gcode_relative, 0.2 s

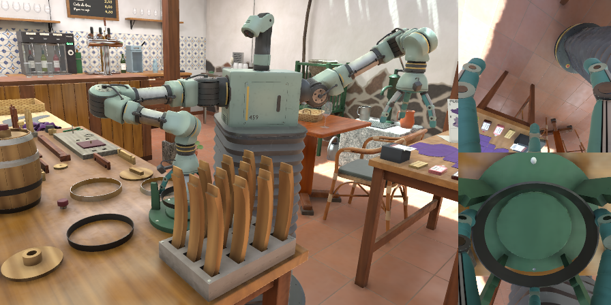R 292 -310 69, 0 0 -100, -100 1 0, 142, tips 0 -87 143, 77 45 142, -78 45 142. L 351 405 332, 0 0 -100, 0 -100 0, 142, tips 0 82 147, 71 -41 147, -71 -41 147. Base. Camera 1328 -384 545, -94 19 -30, 19 98 3

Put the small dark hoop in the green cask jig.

T1 G91 G1 X-0.1 Y0.1 Z-20.9
